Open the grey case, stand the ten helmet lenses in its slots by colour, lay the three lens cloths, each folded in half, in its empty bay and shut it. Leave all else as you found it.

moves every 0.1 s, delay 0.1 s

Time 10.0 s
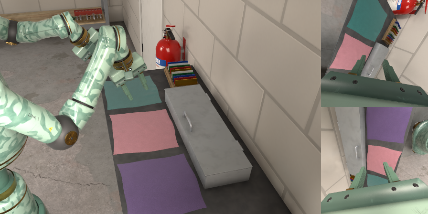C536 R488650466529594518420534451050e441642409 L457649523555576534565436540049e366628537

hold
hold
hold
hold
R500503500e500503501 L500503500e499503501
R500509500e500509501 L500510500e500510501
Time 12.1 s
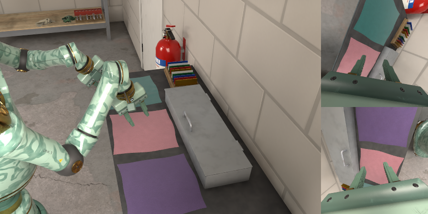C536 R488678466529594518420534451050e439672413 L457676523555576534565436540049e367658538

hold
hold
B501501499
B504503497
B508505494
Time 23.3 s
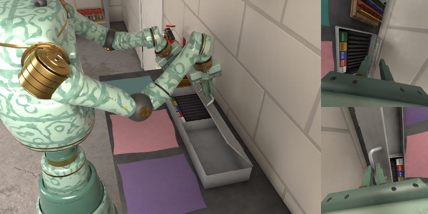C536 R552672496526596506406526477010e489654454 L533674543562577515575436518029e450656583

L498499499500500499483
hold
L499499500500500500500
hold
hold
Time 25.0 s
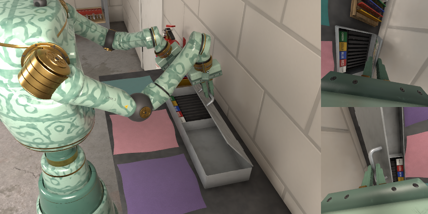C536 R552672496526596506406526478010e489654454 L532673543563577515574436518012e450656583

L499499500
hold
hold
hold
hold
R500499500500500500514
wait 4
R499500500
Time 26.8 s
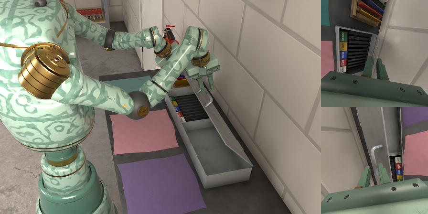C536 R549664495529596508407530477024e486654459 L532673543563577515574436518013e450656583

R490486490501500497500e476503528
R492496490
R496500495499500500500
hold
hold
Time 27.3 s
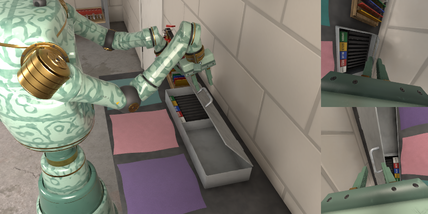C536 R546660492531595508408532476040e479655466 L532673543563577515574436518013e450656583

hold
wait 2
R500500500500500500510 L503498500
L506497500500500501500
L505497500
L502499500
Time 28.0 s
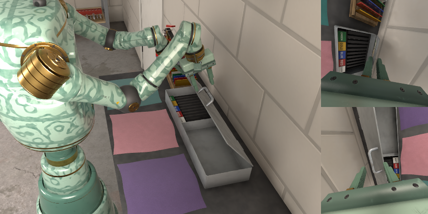C536 R546660492531595508408532476050e479655466 L534673543562577515575436518013e451655582

hold
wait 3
L501499500500500500512
L503498501
L505498501500500501500
L505498501
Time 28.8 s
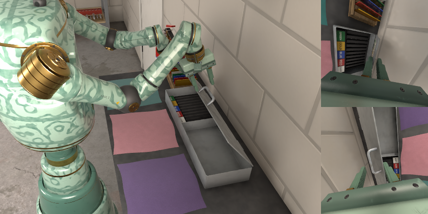C536 R546660492531595508408532476050e479655466 L535672544561578515575437518013e452655582

L506497501499500501500
L506498501
L500500500500500500500
hold
hold
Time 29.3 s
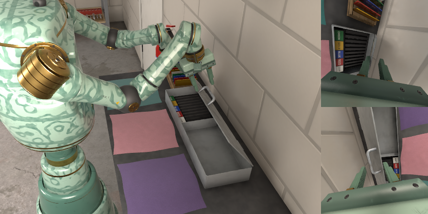C536 R546661492531595508408532476050e479655466 L536672544560578515576438519025e453654581

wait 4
R500499499
R503498496501501499500
R507495492502502497500
R510492486503504494500e511505480
R513489481504504492500e514507471
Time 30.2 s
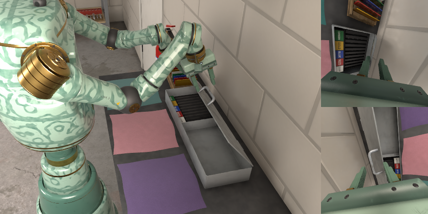C536 R548659490534594509409535479050e482656462 L536672544560578515576438519025e453654581

R514487476504504491500e516507465
R513484474505504491500e518506459
R510482472505503490500e518504452
R505482471504502490500e516501446
R499484472504501492500e514498441
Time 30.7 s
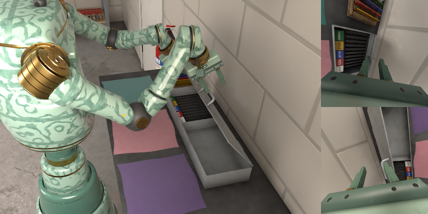C536 R554651477551585513416552488050e490659439 L536672544560578515576438519025e453654582

R493488473503499494500e512494438
R487493474501497496500e508490437
R480498475500496498500e503487437
R474503475499496501500e499483439
R470509475497497504500e496480443
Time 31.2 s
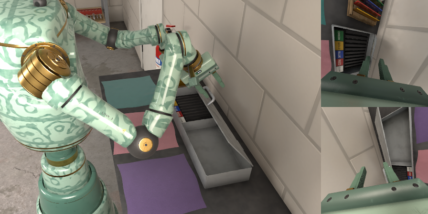C536 R547647463558580517421560486050e493653405 L536672544560578515576438519025e453654582

R468512475496497506500e493478449
R467514476496498508500e491479455
R468514477496499509500e490480462
R472512480497500508500e491481469
R477510484497500507500e492484476
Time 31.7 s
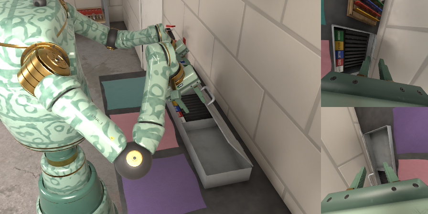C536 R530654450547587513415549479050e488643382 L536672544560578515576438519025e453654582

R483507488498500506500
R490504493
hold
hold
R501499500499500500500
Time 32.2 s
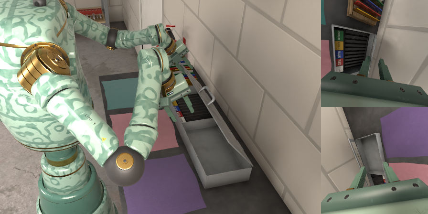C536 R523657445541590511412543478050e486640378 L536672544560578515576438519025e453654581

hold
R499501499 L500499500
R498507492500500501500 L503496501
R497514485500500502500 L506492501
R496517481499500503500 L508491502
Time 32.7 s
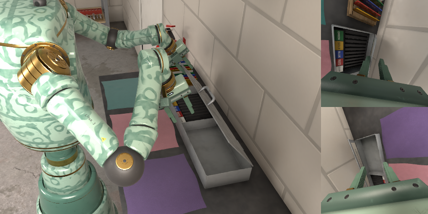C536 R523659443540591510412542478050e483641375 L537671544560578515576438519025e454653581

R495517481499500503500 L509491502500500501500
R495517481499500502500 L511492503499500502500
R496518481499501502500e479507487 L512493503499500502500
R496518481499501503500e479506488 L513493503500500502500
R496517482499500503500 L514494503500500503500
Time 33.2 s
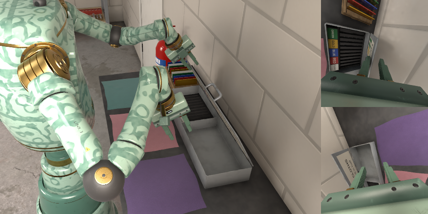C536 R521668433536593509410537478050e472644368 L542667545558580514578440519025e459649579

R496517481499500502500 L514494504499500502500
R496518481499500502500 L514495504499500502500
R495517481499500503500 L514496503500500502500
R496517481e481500491 L514497503500500502500
R496517481499500502500e481501492 L513498503499500502500
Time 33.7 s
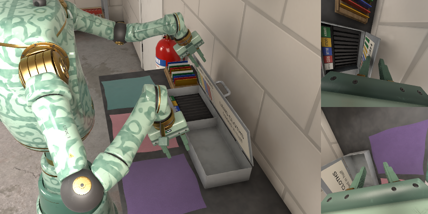C536 R518678423531595507408532477050e461644361 L550665547554583513581445520025e464644576

R495517481499500503500e483500493 L511498503499500502500
R495517482499500503500 L510499503
R495518482499501502500 L509499502500500501500
R495517481499501502500 L507499502
R496516482499500503500 L505499502500500501500
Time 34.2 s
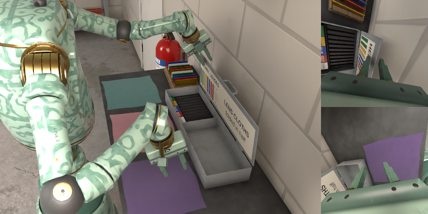C536 R516687414527596506407528477050e452644358 L556664549551585512583448520025e468641573

R497510489 L503499501
hold
hold
hold
hold
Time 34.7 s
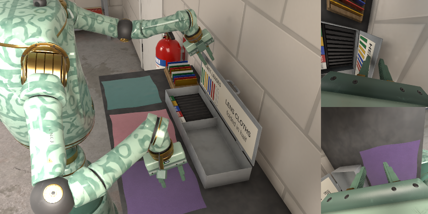C536 R515691410525597505406525477050e450644357 L557664549550586513583448520025e469640572

hold
L501500501
L503500501
L504500501499500501500
L505500502
L505500502500500501503
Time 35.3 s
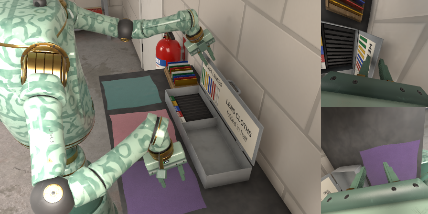C536 R515691410525597505406525477050e450644357 L559664550549586512584449521025e469639572

L505500502
L505500501
L505500501
L505500501
L505500501
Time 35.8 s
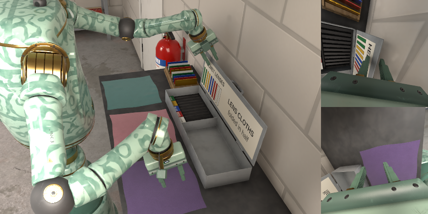C536 R515691410525597505406525477050e450644357 L562665550549586512584450521028e471637570

L505500502
L505500502500500500503
L505500501
L498500499
hold
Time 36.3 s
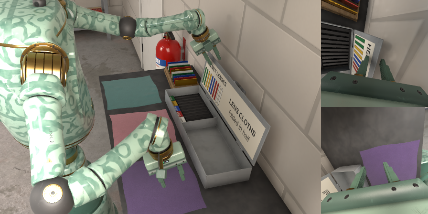C536 R515691410525597505406525477050e450644357 L564665551548587512584450521031e472636569

L499500500
hold
hold
hold
L495491499
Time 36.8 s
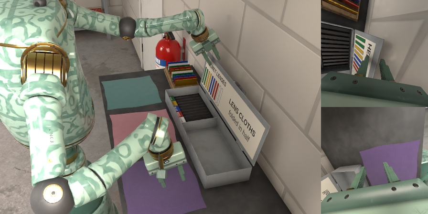C536 R515691410525597505406525477050e450644357 L563665551549586512584450521031e472636569

L490482498
L488478497
L487480498499499500489
L484490502497495501500
L481500507494490502500
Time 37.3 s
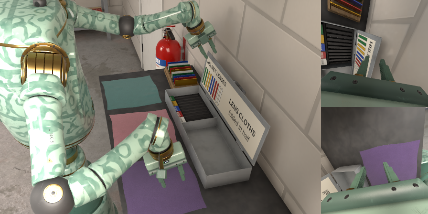C536 R515691410525597505406525477050e450644357 L557656550548587512583450524031e470636572

L480505510493487502500
L479505510493487501500
L479505510493487501500
L479505510492487502500
L480506510492487502500
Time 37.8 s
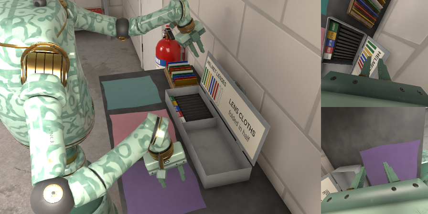C536 R515691410525597505406525477050e450644357 L546659555544589511575457550020e464642579

L481506510493487502492
L486509510494486502500
L491513510494485502500
L494515511493485501500
L495515511493485501500
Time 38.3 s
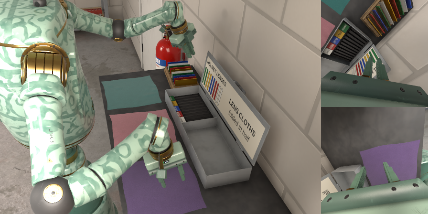C536 R515691410525597505406525477050e450644357 L539665561539592510560467573012e459645583

L495515511494484501500
L495515511494484501500
L495514511494485501500
L494515511494485501500
L494515510494485501500e493509499
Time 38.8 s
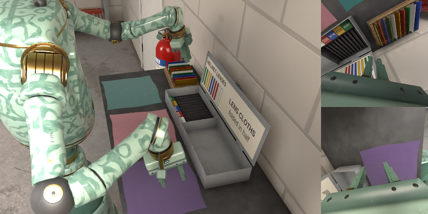C536 R515691410525597505406525477050e450644357 L537673567534593510536477590012e455649585

L495514510494485501500
L495514510494484501500
L495515511494484501500
L495515511493485501500
L495515510494485501500
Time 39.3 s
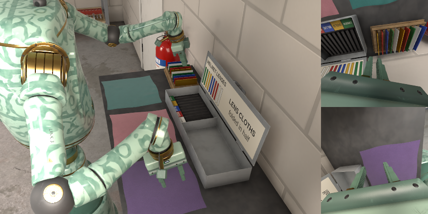C536 R515691410525597505406525477050e450644357 L534681572530595508508489599012e451652585

L497518508495488501500
L499520506496490501500
L500522505497491501500
L501522504497492501500
L501522504496492501500
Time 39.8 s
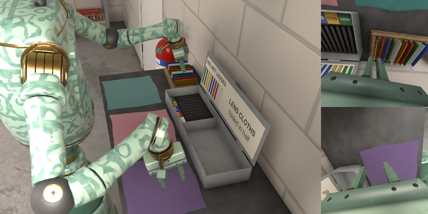C536 R515691410525597505406525477050e450644357 L534692576527596506489497599012e450655584

L501520504497492500500
L500512503498495500500
hold
hold
hold
hold
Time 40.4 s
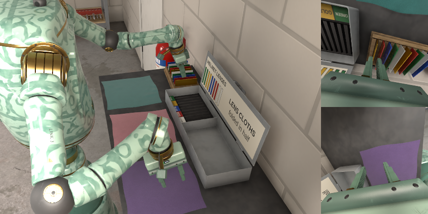C536 R515691410525597505406525477050e450643357 L534698577526597505482500598012e449657583

hold
hold
L501500500
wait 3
L500508499
L501516498
L501517498
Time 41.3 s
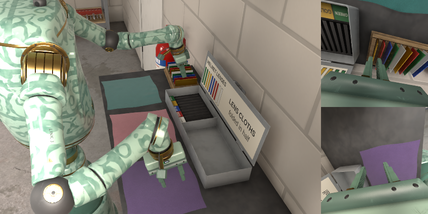C536 R515691410525597505406525477050e450644357 L534700577526597504482500598012e449657582

L500513499
L499512500
L499511499
L500506499
L500501500
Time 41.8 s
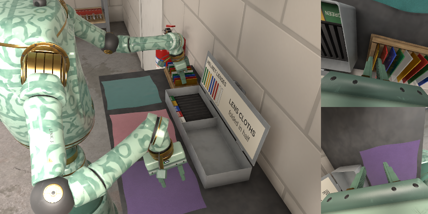C536 R515691410525597505406525477050e450644357 L534707576526597504482500598012e449659580

hold
hold
L500500500500500500497
hold
L500499500500500500497
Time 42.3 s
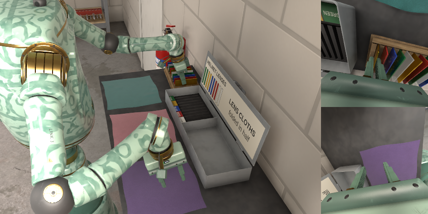C536 R515691410525597505406525477050e450644357 L535708576526597505482500598007e449659580

hold
hold
hold
L500500500500500500497
hold
L499499500
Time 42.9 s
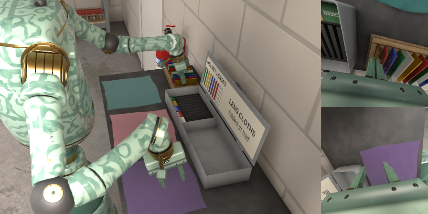C536 R515691410525597505406525477050e450644357 L535708577526597505482500598002e449659580

L499499500500500500506
hold
hold
hold
hold
L500494500
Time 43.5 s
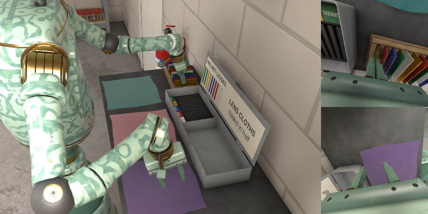C536 R515691410525597505406525477050e450644357 L535707577525597505482500598002e449659580

L500487500
L500479500
L500475499
L501472494
L502473488
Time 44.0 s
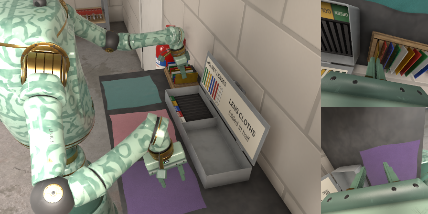C536 R515691410525597505406525477050e450644357 L535697576526597505482500598002e450656582

L503479479
L503486471
L502492464501499500500
L499498459501497500500
L498501457500496500500
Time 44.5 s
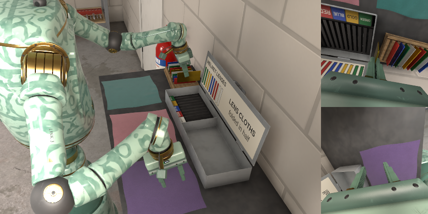C536 R515691410525597505406525477050e450644357 L536690559526596506479499598002e455656575

L498502459500497501500
L501506466500498500500
L503511475
L502516487499500500500
L501518496
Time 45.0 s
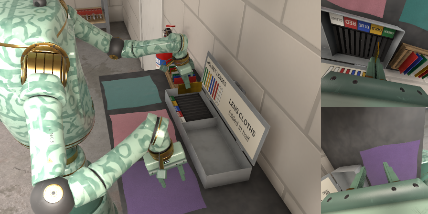C536 R515691410525597505406525477050e450643357 L537695543525597507476499597002e458659566

L500518500
L499517500
L499511500
hold
hold
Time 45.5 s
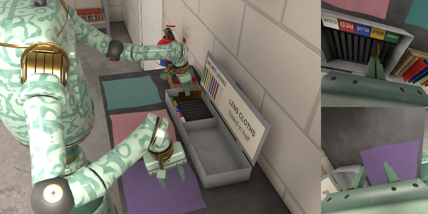C536 R515691410525597505406525477050e450643357 L537702543525597506476500597002e457660566

hold
L500500501
L499503501
L498505501
L499505501
L500505500
L500505500
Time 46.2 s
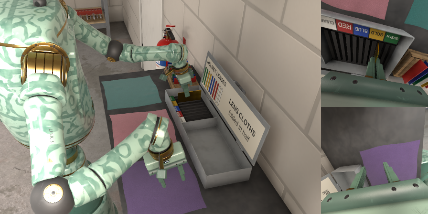C536 R515691410525597505406525477050e450644357 L536704544525597506476500597002e456661566

L499505500
L499505500
L499499500
hold
L499499500
